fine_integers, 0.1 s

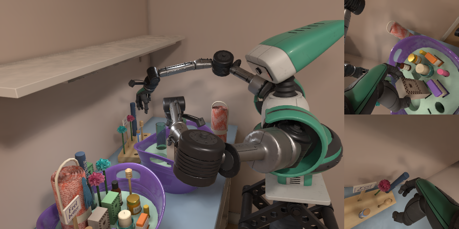R 677 -235 224, 0 0 -100, 76 -65 0, 48, tips 15 15 125, 24 78 126, 6 78 126, -10 40 66, -22 39 60. L 426 32 220, 34 -4 -94, 10 100 -1, 45, tips 16 -15 124, 24 -75 125, 6 -75 125, -10 -43 56, -22 -42 51. Base. Camera 135 889 684, 30 -88 -37, -95 -32 -2
67726,-23476,22441,28444,13208,2,4769,1502,1514,12478,2413,7764,12568,642,7801,12557,-996,4036,6625,-2157,3871,5997,42635,3205,21962,1334,27859,-379,4516,1553,-1461,12416,2406,-7472,12524,640,-7483,12511,-1033,-4273,5609,-2190,-4168,5090,0,0,0

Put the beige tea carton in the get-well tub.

67723,-23481,22448,28444,13208,2,4779,1510,1464,12474,2411,7718,12566,637,7847,12551,-999,4039,6625,-2136,3864,5998,42663,3206,20725,1329,27860,-377,3020,1661,-2605,12245,2292,-6906,12450,626,-6936,12356,-1071,-4231,5572,-2148,-4164,5082,9,10,2
